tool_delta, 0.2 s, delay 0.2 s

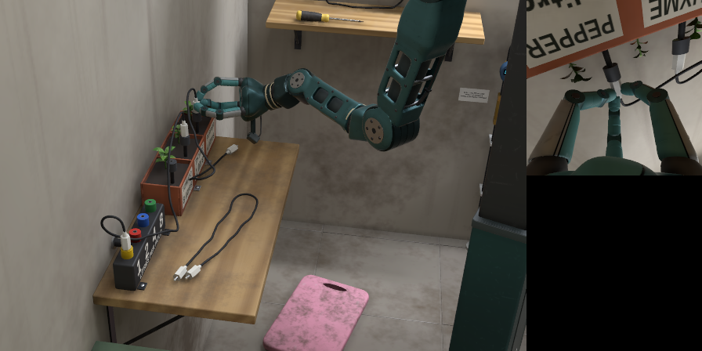R -129 816 1619, -99 0 -10, 7 -73 -68, 4, tips 0 -6 147, 17 10 152, -5 3 149. Base. Camera 955, 1 53 85, 100 -2 0

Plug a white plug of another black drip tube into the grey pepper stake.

R498501500500499500534t500523481i456474457m533480463 B500500500
